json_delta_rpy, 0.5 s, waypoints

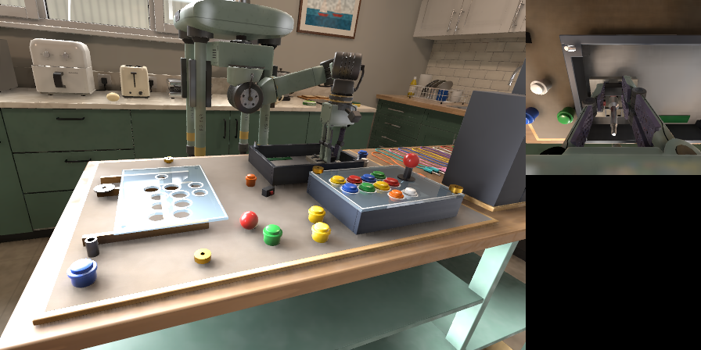R 577 155 60, 1 0 -100, -2 -100 0, 27. Base. Camera 1235 -358 305, -85 38 -38, 38 92 8

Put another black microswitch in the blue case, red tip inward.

{"arm": {"position": {"x": 0.6, "y": 0.7, "z": 2.0}, "grip": 0.32}, "base": {"forward": -0.2, "left": 0.0, "turn_left": 0.0}}
